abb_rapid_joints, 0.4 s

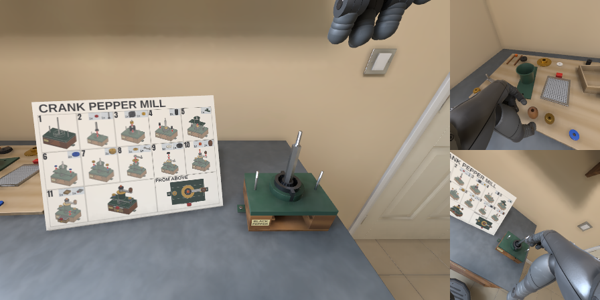R joints 169 27 -77 89 -61 115 -108, 303 -87 386, -3 0 -100, 100 0 -3, 96, tips 15 -12 123, 21 106 124, 4 106 125, -13 107 122, -28 104 102. L joints -25 95 61 56 95 -68 21, 492 718 98, 31 -33 -89, -72 -70 1, 24, tips 15 -20 124, 15 -74 125, 6 -44 74, -10 -40 66, -21 -40 59. Torso joints 133. Base. Head 0 17. Camera 214 3 367, 86 0 -52, 0 -100 0
T_ROB_R: MoveAbsJ [169.3,27.0,-76.5,88.7,-61.4,115.5,-108.4], vmax, fine, tool0;
T_ROB_R: g_MoveTo 96.0;
T_ROB_R: Set_thumb [15.0,-12.0,123.1];
T_ROB_R: Set_index [21.1,105.6,124.2];
T_ROB_R: Set_middle [4.0,106.3,125.3];
T_ROB_R: Set_ring [-12.5,106.7,121.6];
T_ROB_R: Set_little [-28.1,104.4,102.2];
T_ROB_L: MoveAbsJ [-24.6,95.0,60.8,55.8,94.6,-68.2,21.1], vmax, fine, tool0;
T_ROB_L: g_MoveTo 24.3;
T_ROB_L: Set_thumb [15.1,-19.7,124.1];
T_ROB_L: Set_index [15.1,-74.1,125.3];
T_ROB_L: Set_middle [6.4,-43.8,74.0];
T_ROB_L: Set_ring [-9.6,-40.1,66.4];
T_ROB_L: Set_little [-20.9,-39.5,59.3];
Set_torso [133.1];
Set_base [0.0,0.0,0.0];
Set_head [-0.1,17.0];

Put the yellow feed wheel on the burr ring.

T_ROB_R: MoveAbsJ [169.3,27.1,-76.5,88.8,-61.4,115.5,-108.4], vmax, fine, tool0;
T_ROB_R: Set_thumb [14.9,-12.0,123.1];
T_ROB_L: MoveAbsJ [-39.6,100.0,64.5,41.0,96.6,-57.8,25.1], vmax, fine, tool0;
T_ROB_L: g_MoveTo 24.0;
T_ROB_L: Set_thumb [14.6,-19.5,124.5];
T_ROB_L: Set_index [15.0,-73.8,124.5];
T_ROB_L: Set_middle [5.5,-43.9,74.2];
T_ROB_L: Set_ring [-9.6,-40.1,66.6];
T_ROB_L: Set_little [-20.7,-39.5,59.3];
Set_head [0.0,17.2];
